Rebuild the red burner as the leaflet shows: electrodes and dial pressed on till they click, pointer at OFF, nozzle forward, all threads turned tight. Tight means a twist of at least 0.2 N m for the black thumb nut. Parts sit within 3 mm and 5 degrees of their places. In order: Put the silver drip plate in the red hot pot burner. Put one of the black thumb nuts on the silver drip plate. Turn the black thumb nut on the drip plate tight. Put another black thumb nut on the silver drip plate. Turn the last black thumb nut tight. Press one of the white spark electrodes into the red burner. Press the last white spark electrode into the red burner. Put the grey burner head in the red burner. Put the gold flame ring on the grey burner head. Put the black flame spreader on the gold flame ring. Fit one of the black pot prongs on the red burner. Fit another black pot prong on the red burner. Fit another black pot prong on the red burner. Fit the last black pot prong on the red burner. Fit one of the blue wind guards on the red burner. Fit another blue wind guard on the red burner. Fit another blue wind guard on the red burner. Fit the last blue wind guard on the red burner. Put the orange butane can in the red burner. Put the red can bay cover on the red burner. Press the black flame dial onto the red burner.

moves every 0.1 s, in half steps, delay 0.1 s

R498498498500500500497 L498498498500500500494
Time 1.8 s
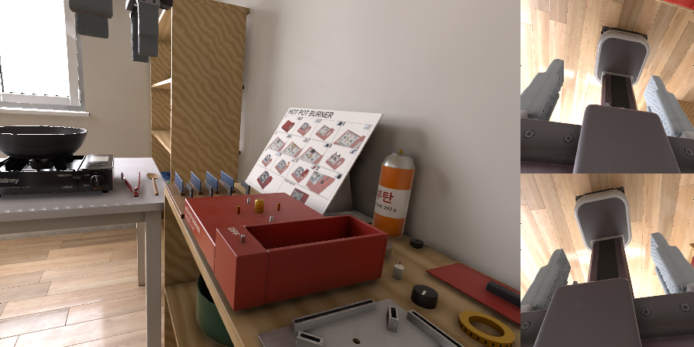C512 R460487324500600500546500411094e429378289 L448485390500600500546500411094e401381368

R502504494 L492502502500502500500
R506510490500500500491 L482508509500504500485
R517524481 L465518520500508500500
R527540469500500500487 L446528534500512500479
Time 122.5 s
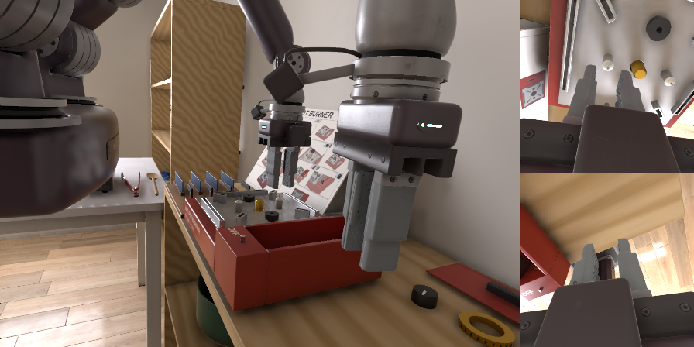C512 R524533310499600500516500401026e482421310 L512539399500600500413500451026e467429397

L429484571500452502500
R498492504 L418492582500446502500
R500480508500498500500 L416494586500442500500
R511480527500494498507 L414494584500442502500
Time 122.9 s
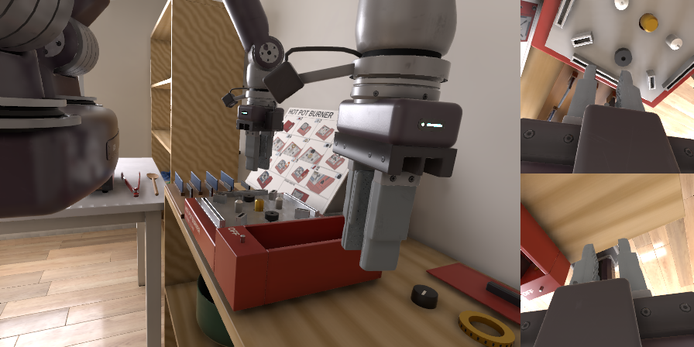C512 R524533311499600500516500401026e482421310 L499535413500600500434500425026e458422405

R525494557500490498500 L414494584500442502500
R538510584500486498510 L416494586502442502500
R547518600502482496500 L416494586502442502500
R551520608504482496508 L418496578502444502500
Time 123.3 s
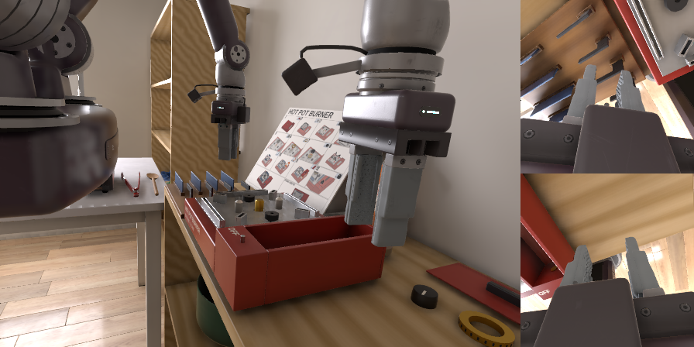C512 R530532322500600499523499403041e485422315 L481534432501600499472499404026e447418416

R549520610504482496500 L429496571502450502500
R549520608502480496508 L443494555502462502500
R549520608502480496500 L462496536502476502500
R551520610504480496508 L479498519502486502500
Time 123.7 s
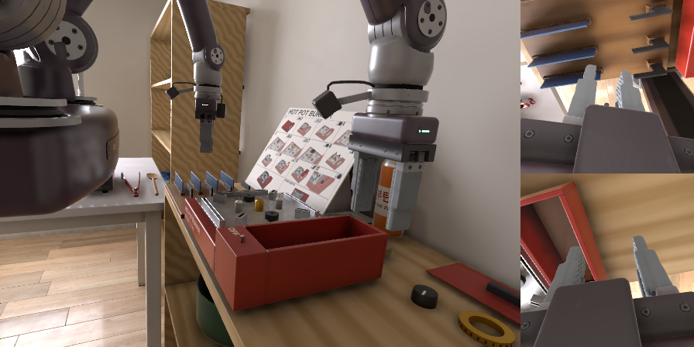C512 R541536346502600500536500407057e494430328 L466533447501600499509499400026e439416424

R551520608504482494500
R549526604504482494507
R545532600504482496500
R536544582504484496500
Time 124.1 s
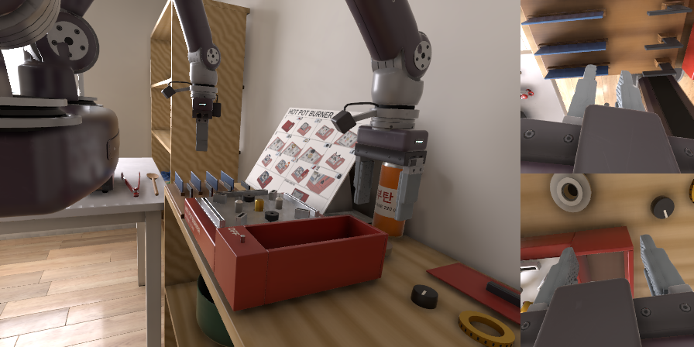C512 R553542369504600502549500413072e502443341 L463533450500600500515500401026e437416425

R526556553504490496500
R515556529
R506544510502498498500
R500528500502498498503
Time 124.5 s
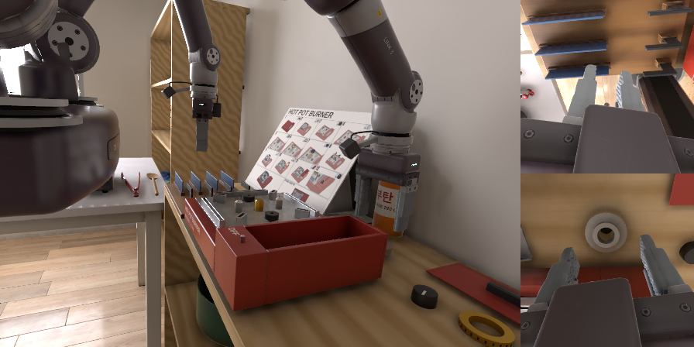C512 R559553382504600503556500417072e507458349 L463533450500600500515500401026e437416425

hold
hold
hold
hold
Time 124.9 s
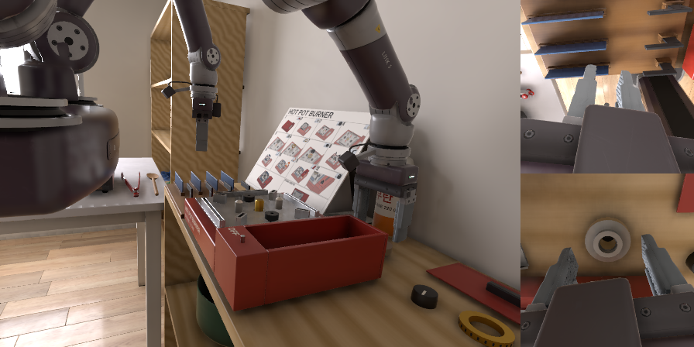C512 R559556383505600504556500417075e507461349 L463533450500600500515500401026e437416425

hold
hold
hold
L498498496
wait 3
R500512500
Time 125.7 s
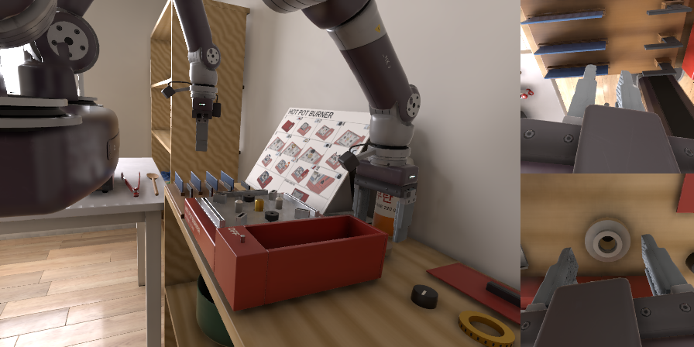C512 R559556383505600504556500417075e507461349 L463533449500600500515500401026e437416425

R500524500
R500532498
R498534498
R498524498
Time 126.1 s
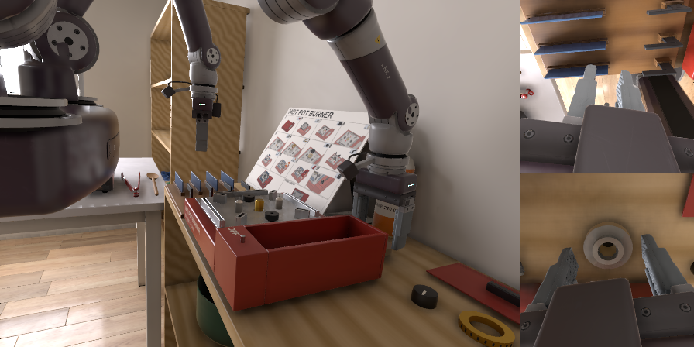C512 R559561383505600504556500417075e508464350 L463533450500600500515500401026e437416425

R498512498500500498460
R498506498500500500460
R498500498500500500460
R500500498500500500490
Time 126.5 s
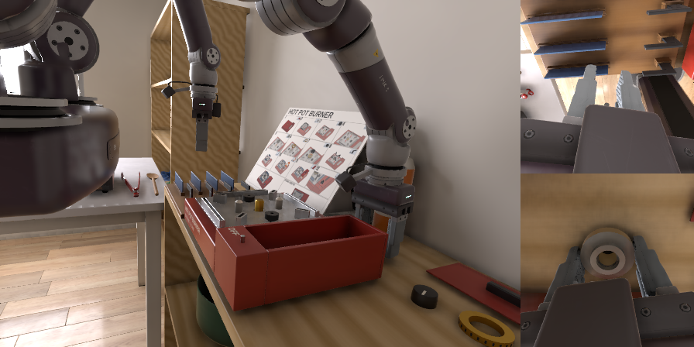C512 R559565383505600504556500417057e509467350 L463533449500600500515500401026e437416425

R500498500500500500490
R498486498500500500490
R496468498
R492442500
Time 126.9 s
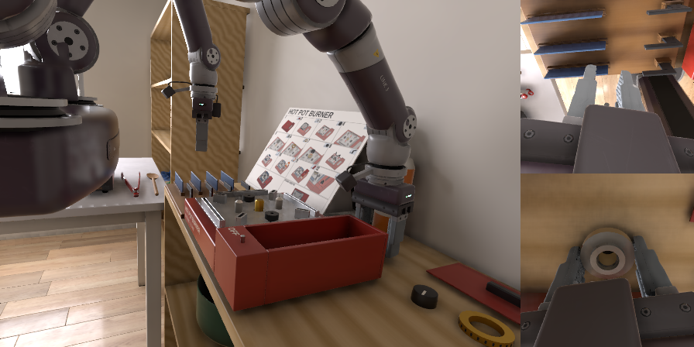C512 R559564383505600504556500417056e509467350 L463533450500600500515500401026e437416425

R482422501500496500500
R460416506500490500500
R437422511500484500500
R409444514500476502500
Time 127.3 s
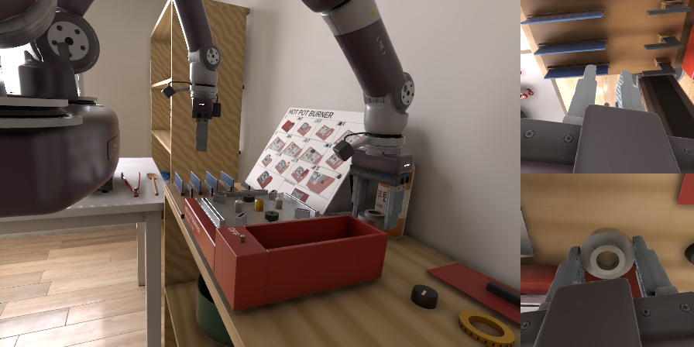C512 R555550384506600504559500420056e504453349 L463533449500600500515500401026e437416425

R389464517498470502500
R381476519498468502500
R377480518500468502500
R377482518500468504500
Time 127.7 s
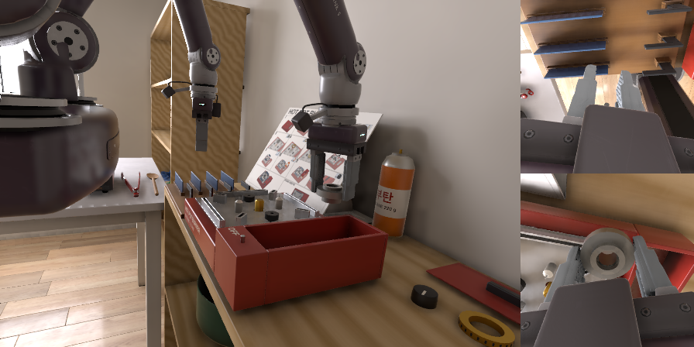C512 R533541388506600505575499434056e490438349 L463533450500600500515500401026e437416425

R381486519500470504500
R397496515500474502500
R419506512500478502500
R452518506
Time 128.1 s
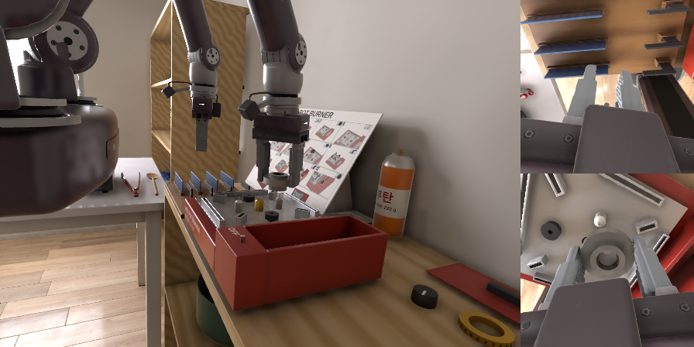C512 R508538392504600506587499452056e477431350 L463533450500600500515500401026e437416425

R482524501500496502500
R498516498e500516502 Le502500500
R500504498
hold
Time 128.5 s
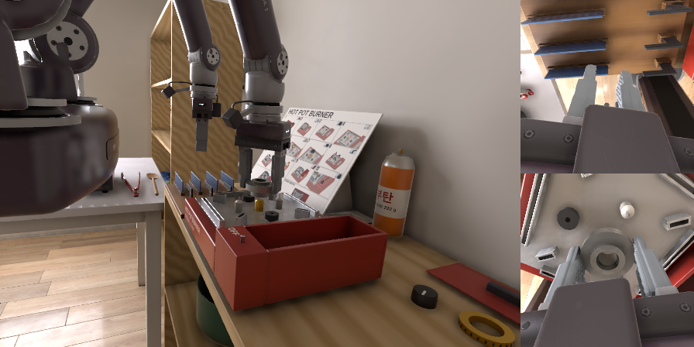C512 R502543393502600505590500456056e475433352 L463533450500600500515500401026e438416425

hold
R498504498
R498508498
R498508498
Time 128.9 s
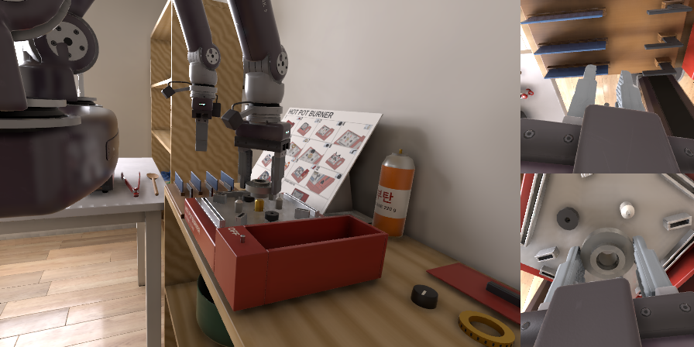C512 R502543393503600506590500456056e475433352 L463533450500600500515500401026e438416425

R500506498
R500506498
R498508498
R498510498
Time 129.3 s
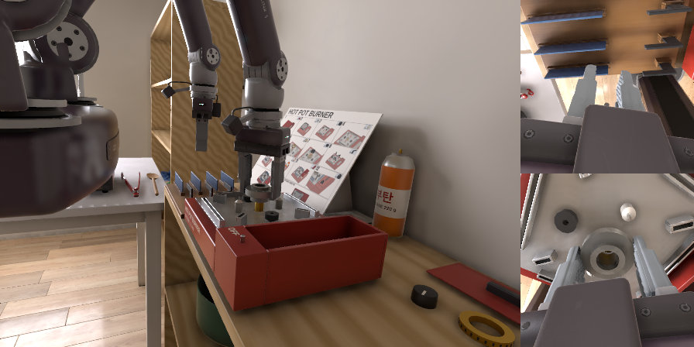C512 R502545393502600506590500456056e475435352 L463533450500600500515500401026e438416425

R498514498
R498514498502500500500
R498512498
R498510496
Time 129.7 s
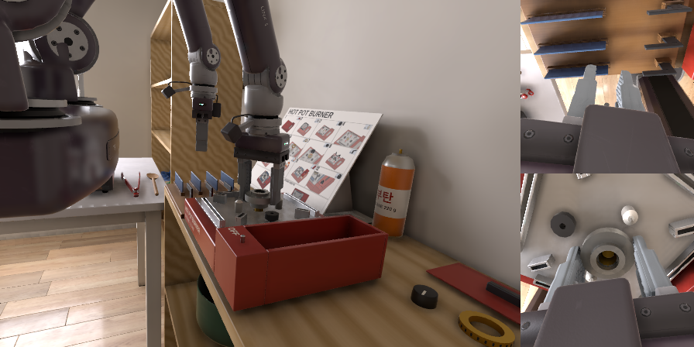C512 R502548393503600506590500456056e476436353 L463533450500600500515500401026e438416425

R498508498
hold
hold
R498498498500500500513
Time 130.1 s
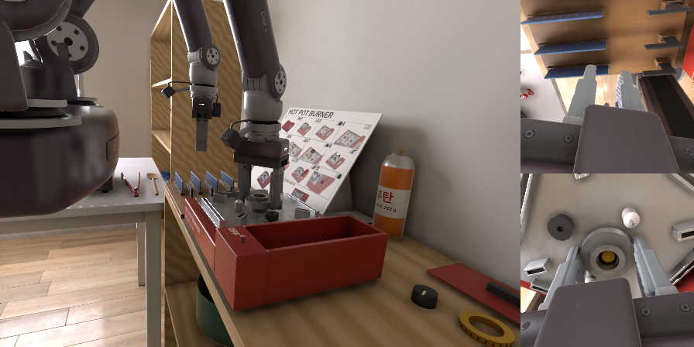C512 R502550393503600506590500456056e477438354 L463533450500600500515500401026e438416425

hold
hold
hold
hold
R500486498
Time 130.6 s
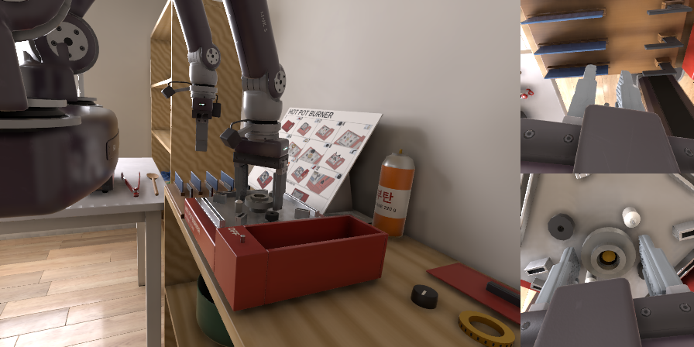C512 R502550393503600506590500456069e476438354 L463533450500600500515500401026e438416425

R500468496
R502444494
R513426487
R540436466
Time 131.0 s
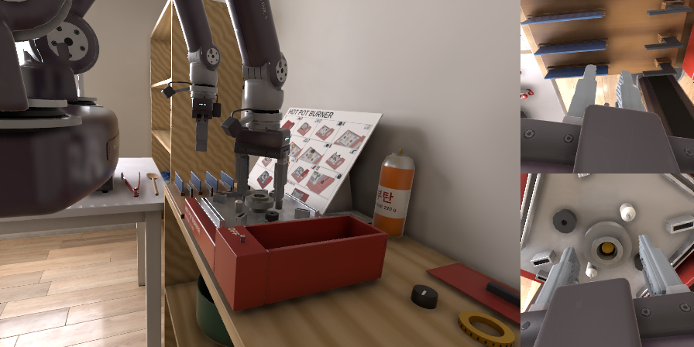C512 R503544392503600506590500456069e475433351 L463533450500600500515500401026e438416425

R567460443498500502500
R585488430496500502500
R594508424
R594516420496500500500
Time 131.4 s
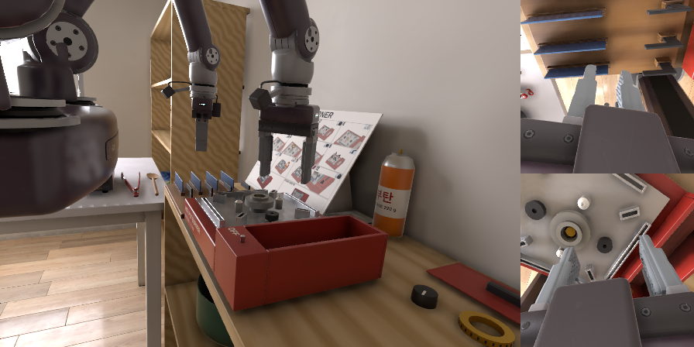C512 R515535382502600506590501456069e480429343 L463533450500600500515500401026e438416425

R594518418496500500503
R596518420
R596518420496500500500
R596516420
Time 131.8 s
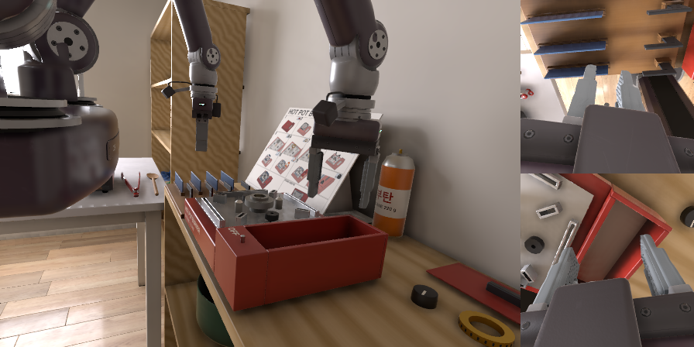C512 R536539366500600504590501457072e492434337 L463533449500600500515500401026e437416425

R594518420496500498500
R594518418496500498500
R594518420
R590524424498500498500
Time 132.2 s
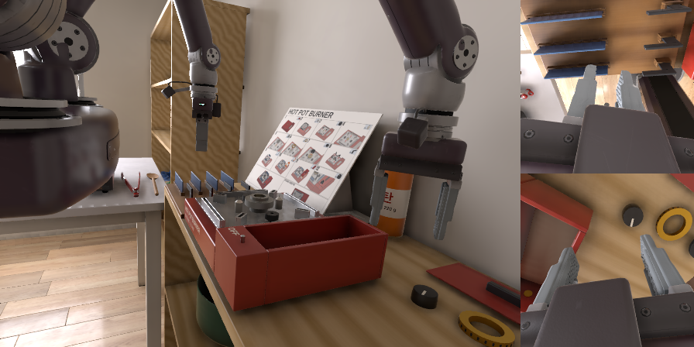C512 R557542349499600502590501457072e505442330 L463533449500600500515500401026e437416425

R581534430496500498500
R560550449
R538560468 L498498500
R517552485
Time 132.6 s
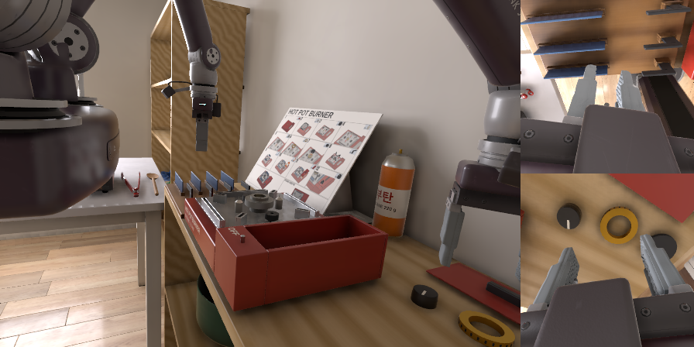C512 R574550335499600501590501457072e516456323 L463533449500600500515500401026e437416425

R504536494
R500516498
R498504498
R498500500500500500500
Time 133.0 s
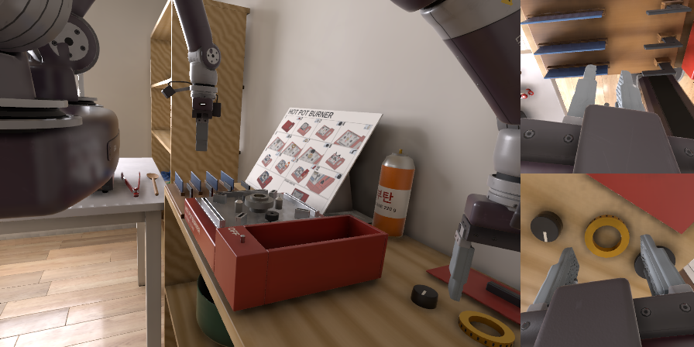C512 R576559333500600500590500457072e519463322 L463533449500600500515500401026e437416425

hold
hold
R498506500
R498514500
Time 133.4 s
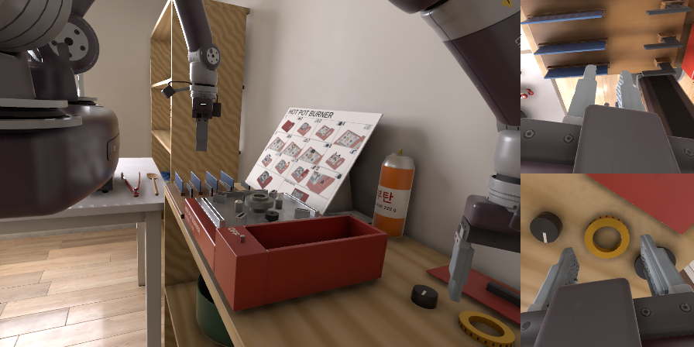C512 R576559333499600500590501457072e519464322 L463533449500600500515500401026e437416425

R498524500
R498532500
R500528500
R498522500
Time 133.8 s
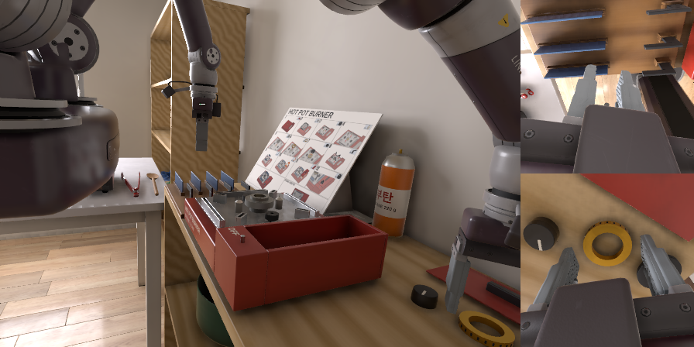C512 R576564333499600500590501457072e520468323 L463533449500600500515500401026e437416425

R498514500
R498506500500502500460
R498502500500502500460
R498500500500500498460
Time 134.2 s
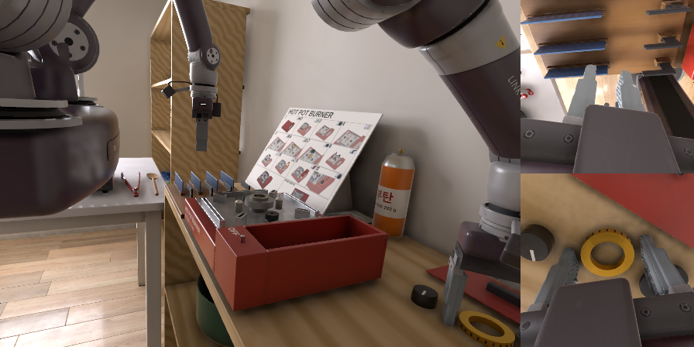C512 R576568333499600500590501456072e520471323 L463533449500600500515500401026e437416425

R498500500500498500490
R498498500500500500490
R498488498500500500490
R498472500
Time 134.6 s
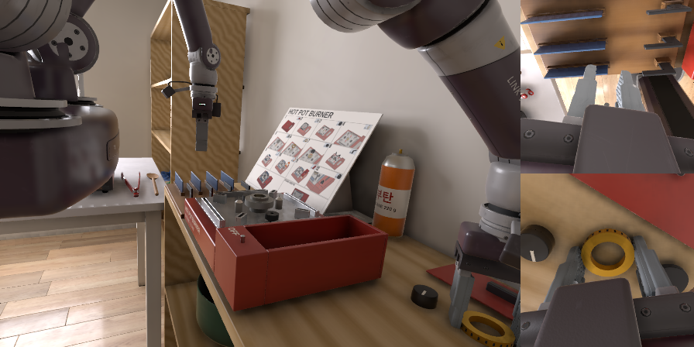C512 R576568333499600500590501456057e520471323 L463533449500600500515500401026e437416425

R496444504
R492426510
R483418527500498500500
R472424547
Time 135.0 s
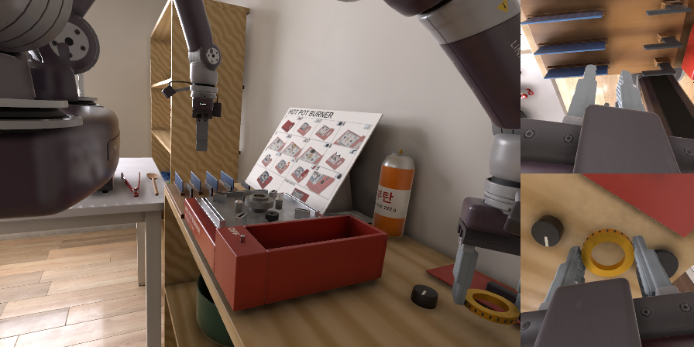C512 R576558334500600500590500457057e518462323 L463533449500600500515500401026e437416425

R457440570500496502500
R446458590500494502500
R437472597500494502500
R432480595500494502500
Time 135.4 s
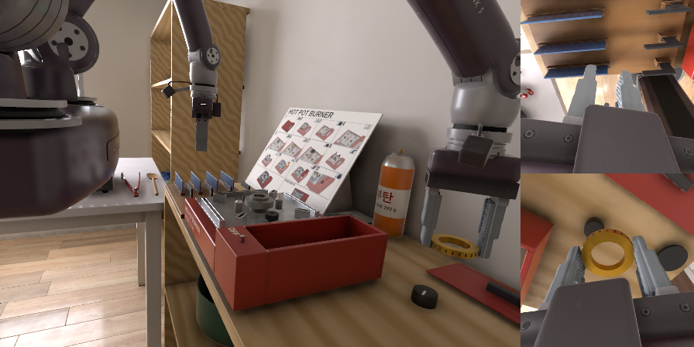C512 R567545348500600500591500459057e511450331 L463533449500600500515500401026e437416425

R424482591502494500500
R418482584502494500500
R410480578502494502500
R405482572500494502500
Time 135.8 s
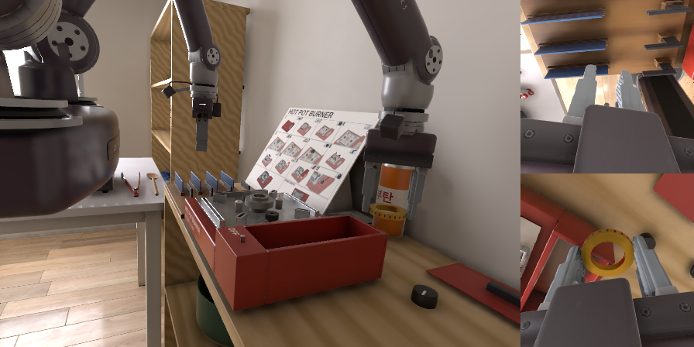C512 R552541368501600500593499463057e502443341 L463533450500600500515500401026e437416425

R401482564500494502500
R395482557500494502500
R392482549502494502500
R390484541502494502500
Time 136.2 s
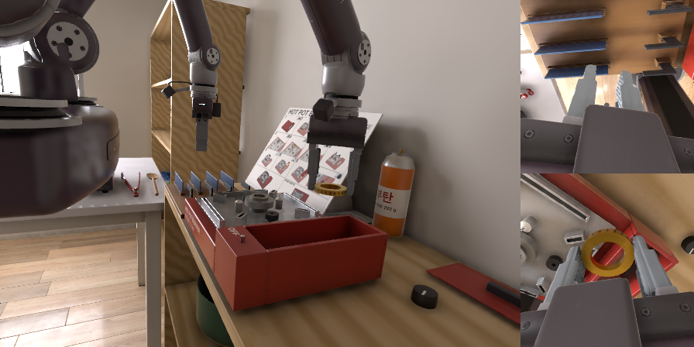C512 R531538383501600499595499467057e490436348 L463533450500600500515500401026e437416425

R392486535500494502500
R401492529500494502500
R427514519
R455534510500498502500
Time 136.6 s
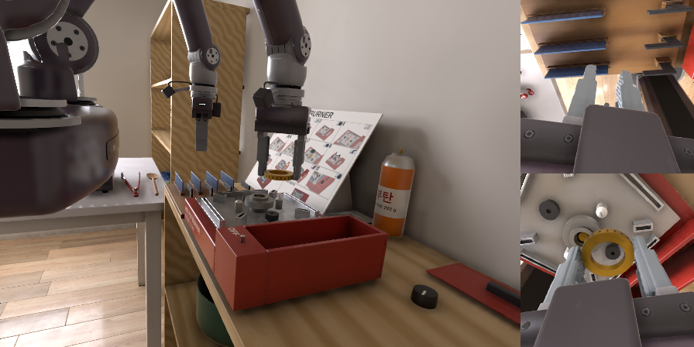C512 R508535391501600500596499472057e477430350 L463533450500600500515500401026e438416425

R478538505500498502500
R492530502
R498514498
R498502498
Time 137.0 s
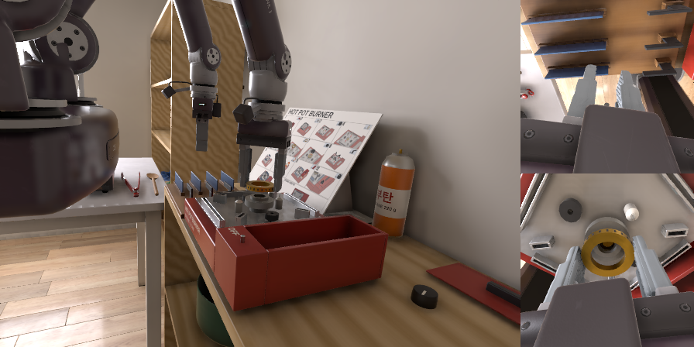C512 R502543393500600499596500473057e476434354 L463533450500600500515500401026e438416425

hold
hold
R498504498
R498510498
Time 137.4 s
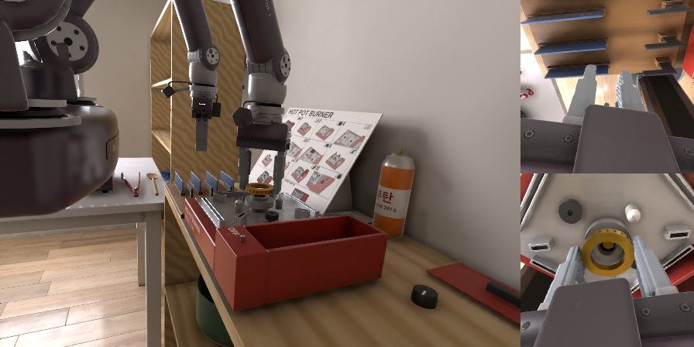C512 R502543393500600499596500473057e476434354 L463533450500600500515500401026e437416425

R498510496
R498508496502500500500
R500506498
R500504498
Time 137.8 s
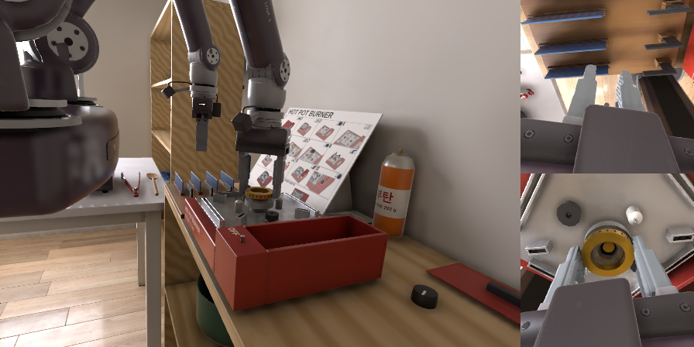C512 R502546393500600500596500473057e477436355 L463533450500600500515500401026e437416425

R500506498
R498506498
R498502498
hold
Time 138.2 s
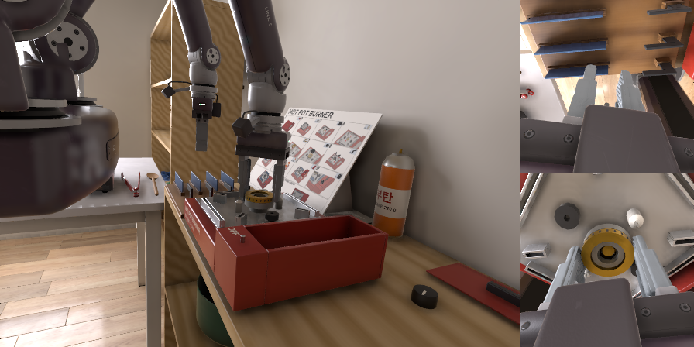C512 R502547393500600500596500473057e477437355 L463533450500600500515500401026e437416425

hold
R498500496500500500512
hold
hold
R500498498
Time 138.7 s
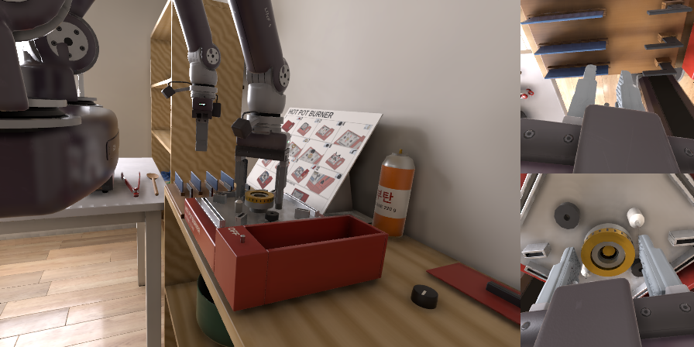C512 R502547393500600500596500473069e477437355 L463533450500600500515500401026e438416425

R500490498
R500478498
R504462492500502500500
R515450483500506500500
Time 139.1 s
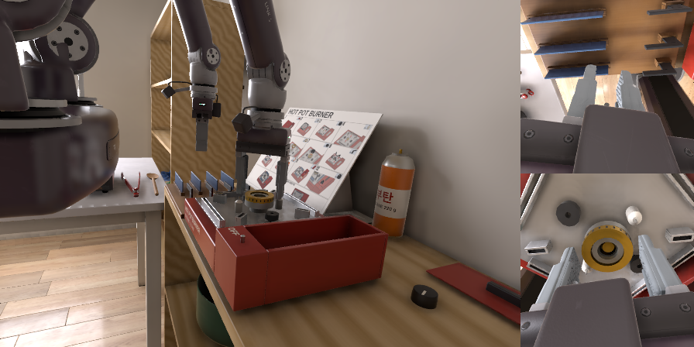C512 R502544393500600500596500473069e477435355 L463533450500600500515500401026e438416425

R536458464500514500500
R563480441500522498500
R582498424500528498500
R586506416502532498500
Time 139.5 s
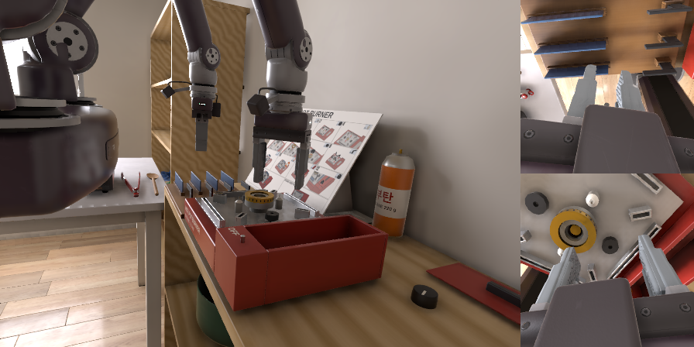C512 R513538383500600501592500461069e479430348 L463533450500600500515500401026e438416425

R588508412502534498503
R588508412500532498500
R588508412500532496500
R590508414500534496500
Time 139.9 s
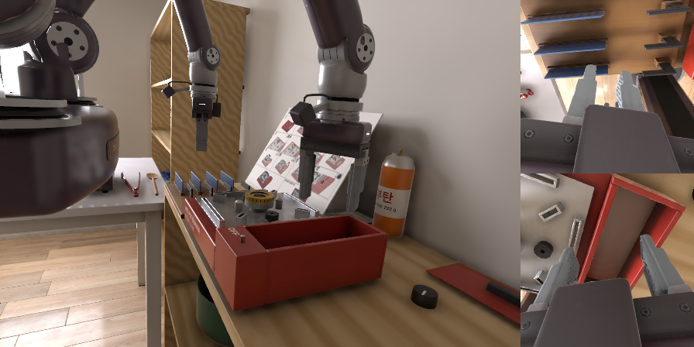C512 R532540365501600502580501439072e489432339 L463533450500600500515500401026e437416425

R590508414500534496500
R588508412500532496500
R588508412500532498500
R588508414500532498500
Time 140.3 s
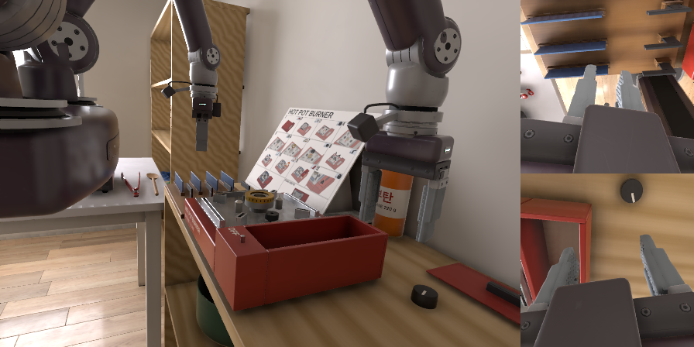C512 R551541346503600503562501422072e500436329 L463533450500600500515500401026e437416425

R588508414500534496500
R588508412500534496500
R586512414500532496503
R584520420500530496500
